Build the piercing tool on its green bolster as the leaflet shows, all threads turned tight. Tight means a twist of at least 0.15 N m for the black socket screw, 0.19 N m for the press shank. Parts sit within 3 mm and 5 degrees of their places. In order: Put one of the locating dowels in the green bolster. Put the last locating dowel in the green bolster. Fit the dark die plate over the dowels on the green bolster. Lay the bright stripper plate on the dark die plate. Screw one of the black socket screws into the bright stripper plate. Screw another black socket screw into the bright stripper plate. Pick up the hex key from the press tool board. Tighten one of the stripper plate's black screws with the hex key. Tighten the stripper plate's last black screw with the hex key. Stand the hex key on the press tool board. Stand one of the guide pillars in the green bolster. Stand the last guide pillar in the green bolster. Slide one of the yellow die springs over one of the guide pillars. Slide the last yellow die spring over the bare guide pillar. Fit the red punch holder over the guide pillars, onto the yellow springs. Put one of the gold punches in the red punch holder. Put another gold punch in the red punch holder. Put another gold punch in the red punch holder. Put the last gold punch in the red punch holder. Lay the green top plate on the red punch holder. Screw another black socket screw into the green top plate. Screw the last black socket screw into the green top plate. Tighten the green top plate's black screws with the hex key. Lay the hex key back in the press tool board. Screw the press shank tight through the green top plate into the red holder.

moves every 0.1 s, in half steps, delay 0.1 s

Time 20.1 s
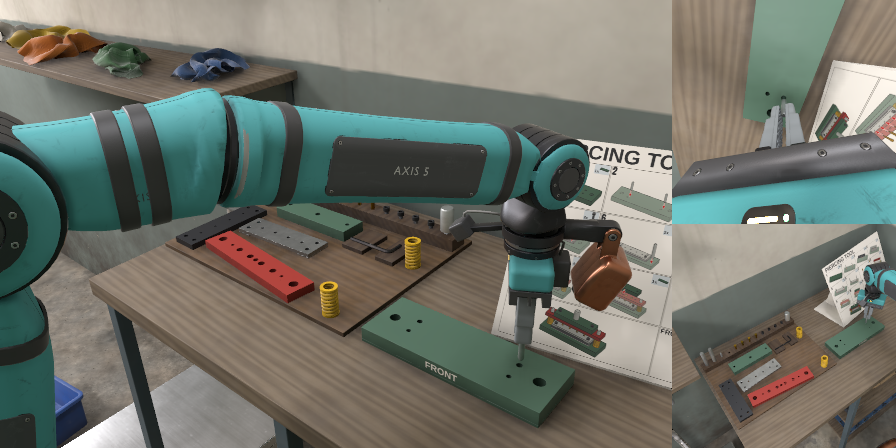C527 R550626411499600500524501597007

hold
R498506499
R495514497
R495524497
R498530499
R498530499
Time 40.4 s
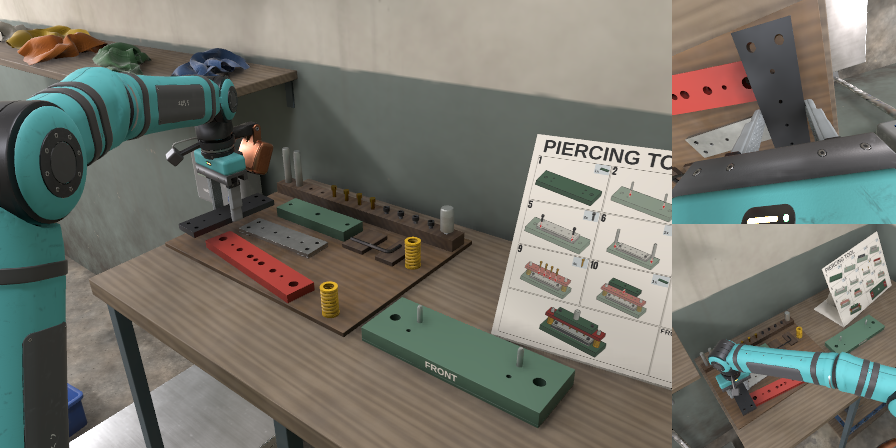C527 R440630524500600500437500577056

R597474393500542500500
R598478390500542500500
R599480391500542500500
R598482391499542497500
R598482390499544497500
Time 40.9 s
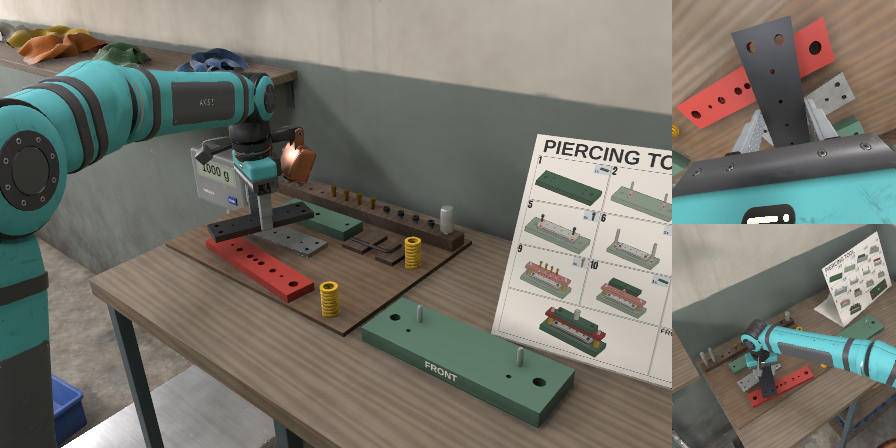C527 R460626502499600500463499593056

R597482390498544499500
R598480391500542500500
R598480390500542500500
R598482392500542498500
R597482391498544498500
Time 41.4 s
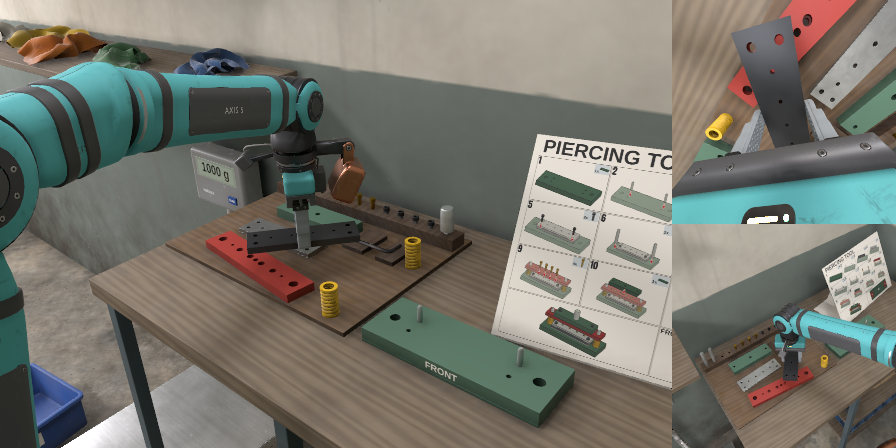C527 R481624480499600500494500600056

R598482391498542500500
R597480391498542500500
R598482392500542500500
R596482392500544498500
R597482392500544498500
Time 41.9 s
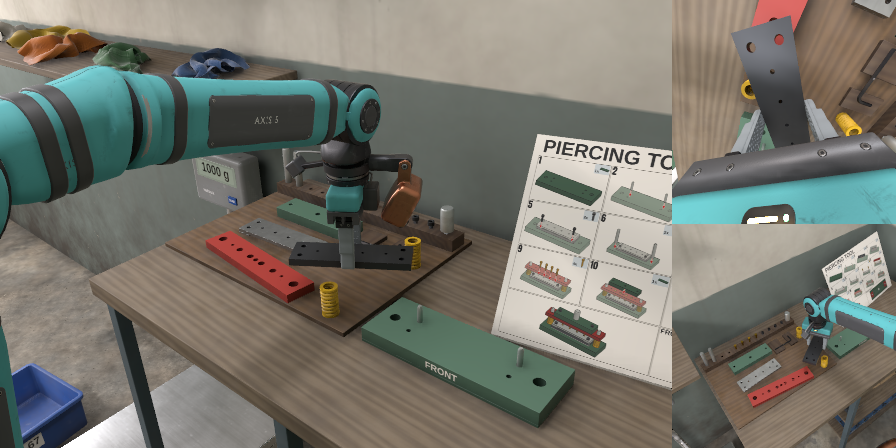C527 R501622457499600500525500597056

R597482391499542498500
R596484391499542498500
R597488392499542498500
R595496396499542498500
R584510406500538500500
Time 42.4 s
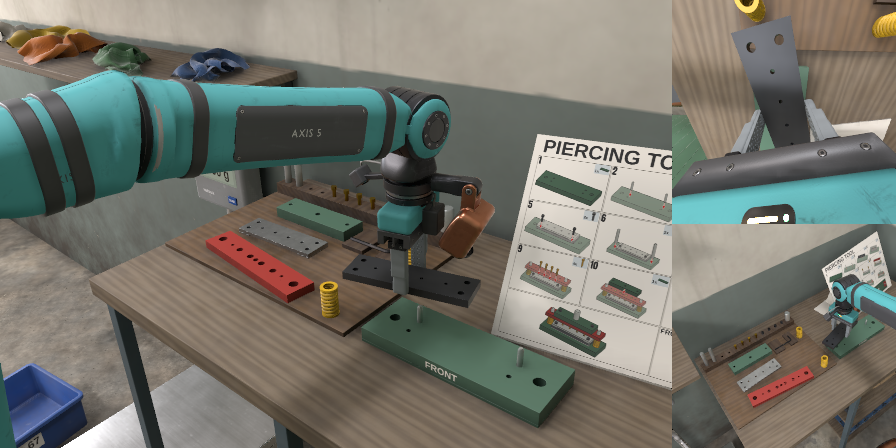C527 R522620435500600500553500585056

R570522421500532500500
R547526446499520498500
R527524470499510498500
R509516486499504499500
hold
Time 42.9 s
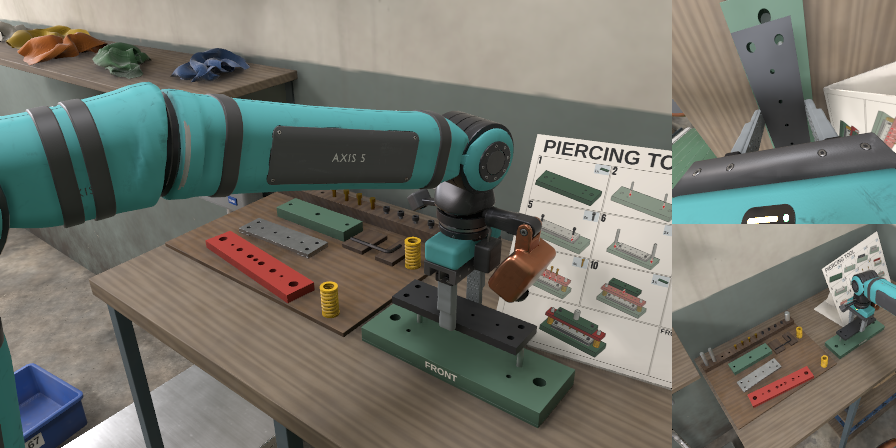C527 R533626422500600500567500574056

hold
hold
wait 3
R496490501
hold
hold
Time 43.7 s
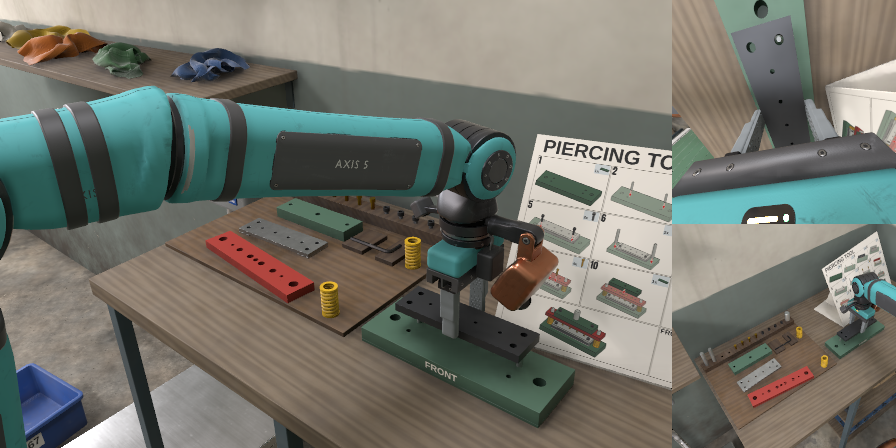C527 R534627422500600500568500573056

hold
R497492500
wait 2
R496502498
R496514498
R497526500
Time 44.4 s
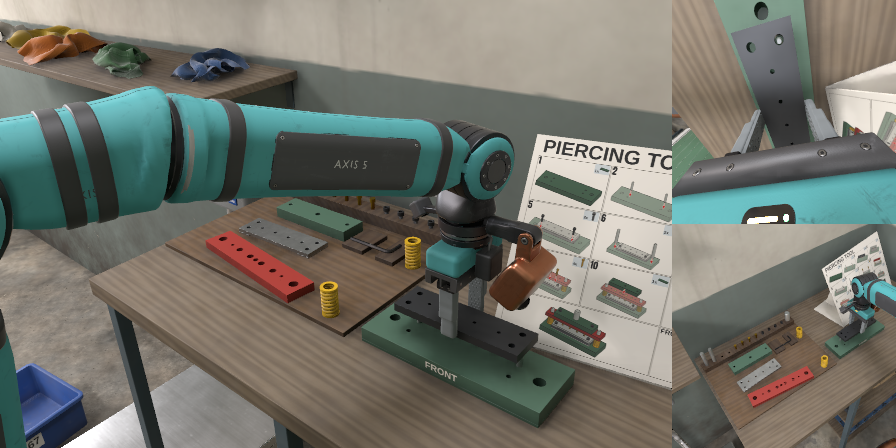C527 R533628422500600500568500573056

R499532499
R499532499
R497528497
R497516500
hold
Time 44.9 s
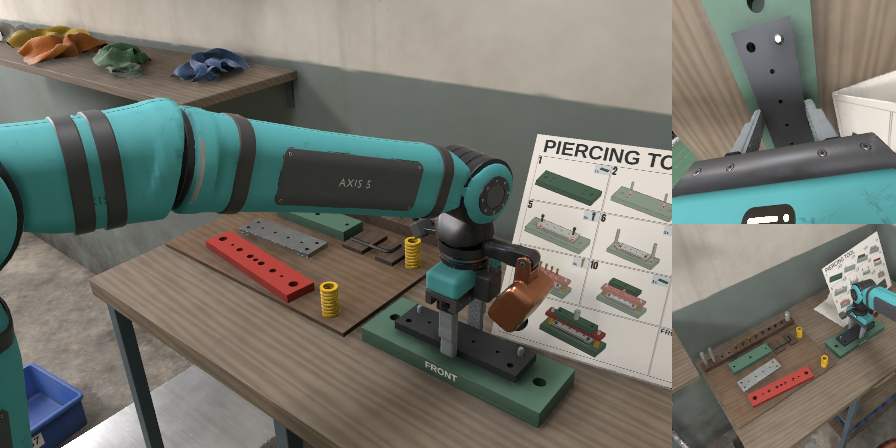C527 R533636422500600500568500573056

hold
hold
hold
R499498499500500500512
hold
hold
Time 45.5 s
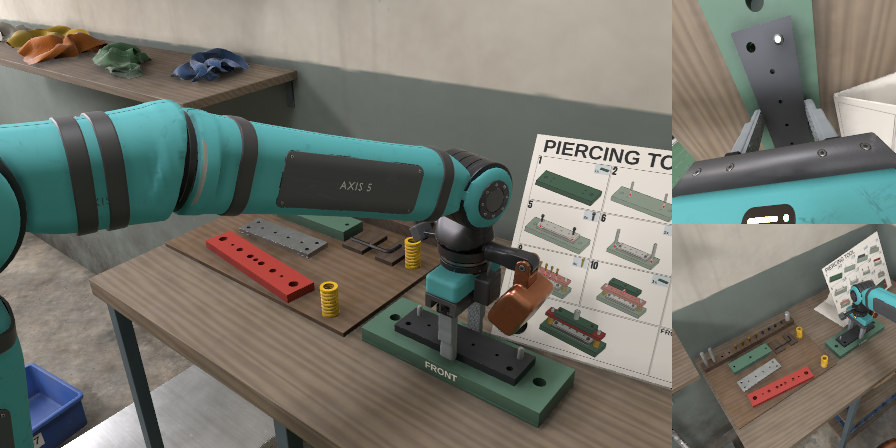C527 R533636422500600500568500574068

hold
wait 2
R497480500
R494462503
R481448520
R464446544
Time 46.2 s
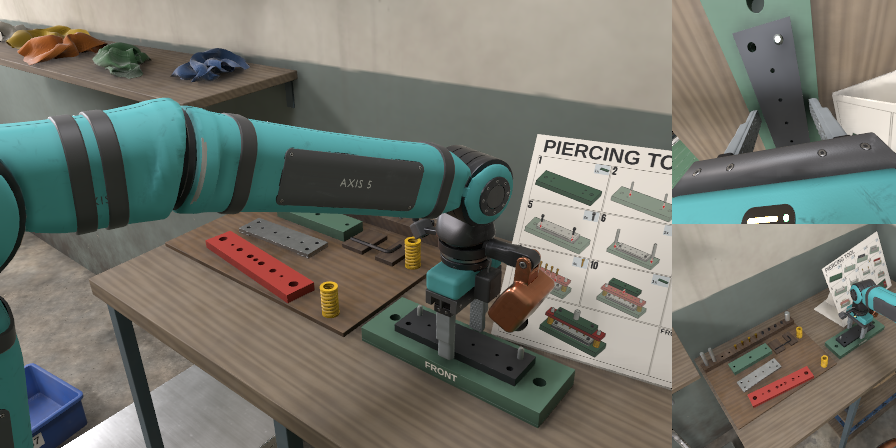C527 R533633422500600500568500573068

R445456573
R430468592
R421478603
R419484607501498501500
R418490608
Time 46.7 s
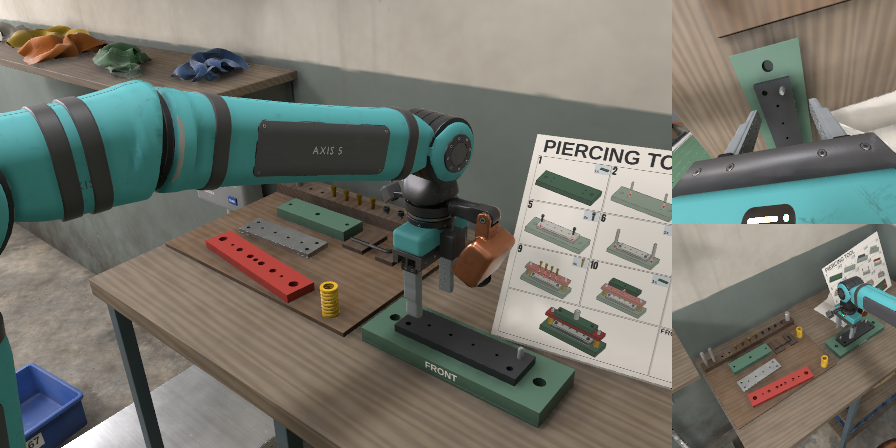C527 R521626439500600499568500573068

R418494608
R417494608
R417492608
R417492608500498500500
R417494608500498500503
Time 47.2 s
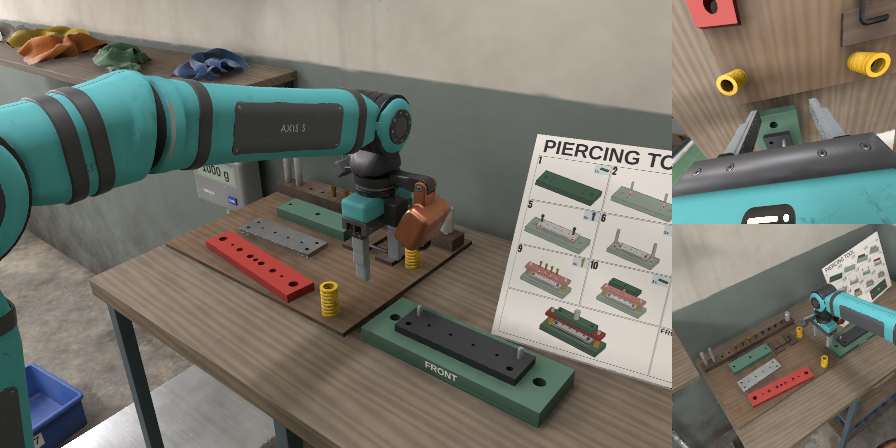C527 R504624461500600499567501574068

R418494609
R418494609503498500500
R417494609
R419494607
R420494608501498501500
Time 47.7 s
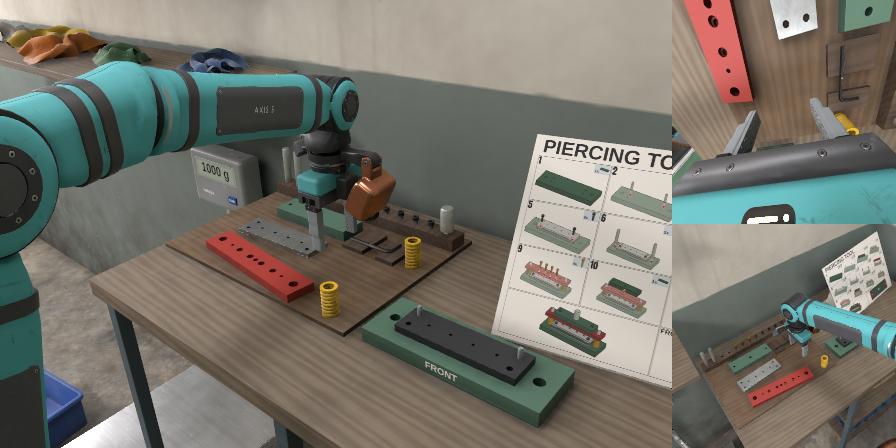C527 R488624484500600499566500575071

R420494608
R419496608
R421498604
R428502591
R441506578
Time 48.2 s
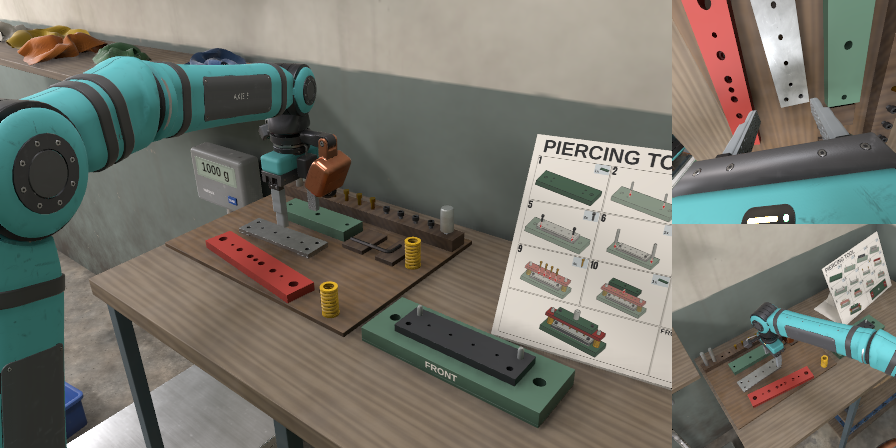C527 R471623507500600499566500575071

R456510556
R472512535
R486508517
R494504505
hold
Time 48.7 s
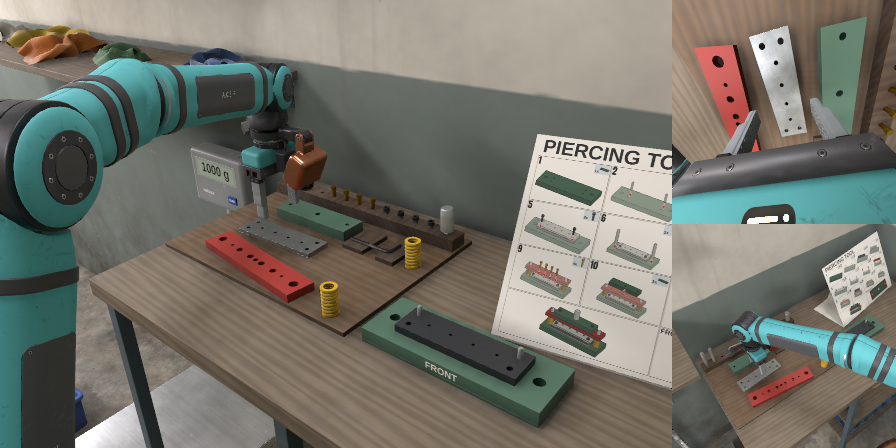C527 R464625517500600500566500575071

hold
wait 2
R499498498500498500500
R499508498
R499528498
R502550499
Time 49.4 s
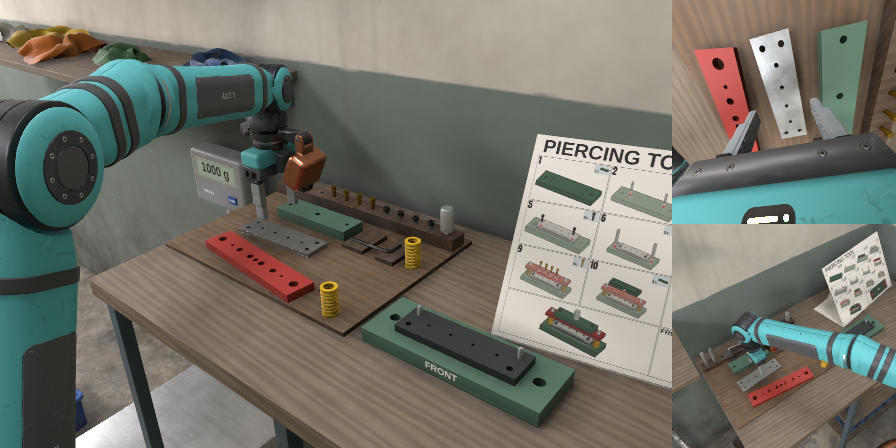C527 R463626517500600500565500576071

R502566499
R502564499
R500554497
R500534497
hold
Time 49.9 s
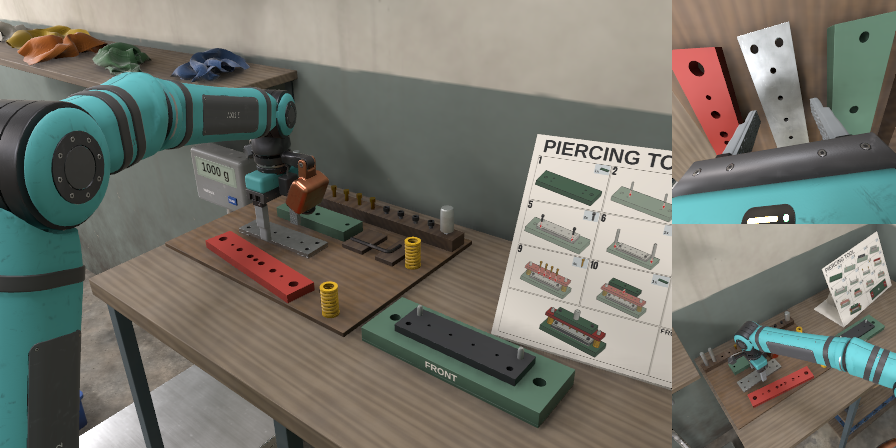C527 R464639517500600500565501576071

R499504498
hold
R499498498500500500460
R500498497500500500460
R500498497500500500460
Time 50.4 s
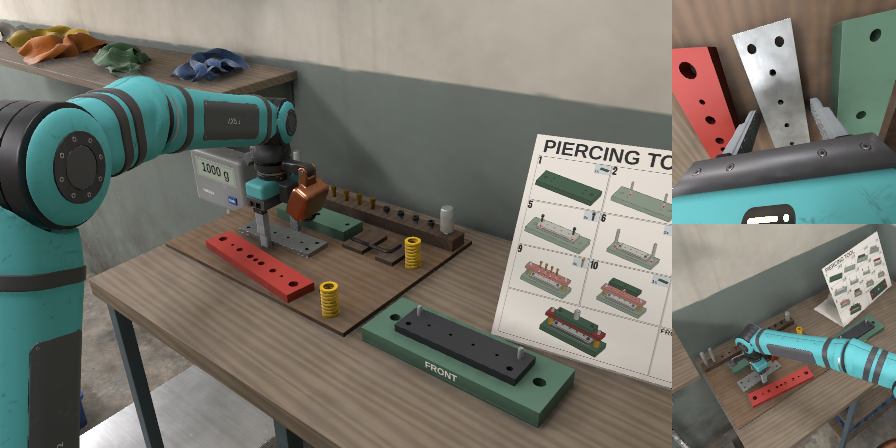C527 R464641517500600500565500576056

R500498497500500500490
R500498497500500500490
R500498497500500500490
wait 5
R500474500
R503452495
R519432470
R542426441
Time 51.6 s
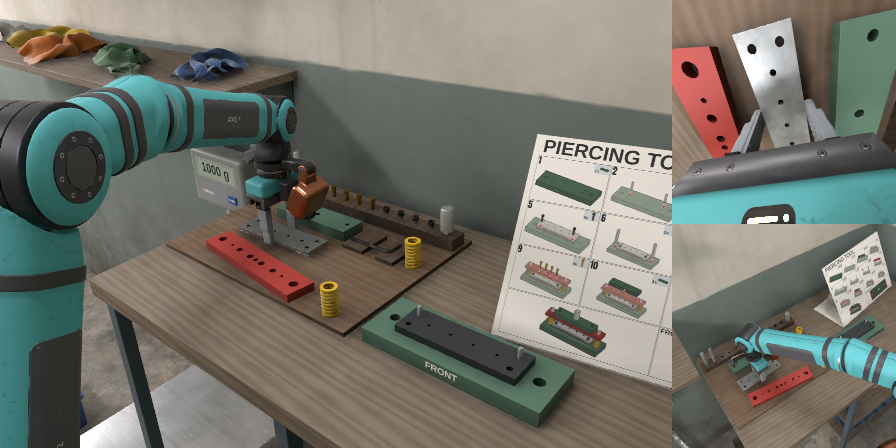C527 R464637516500600499565501576056

R564442411
R576460395500502500500
R581474386
R584482380500502500500
R585484382
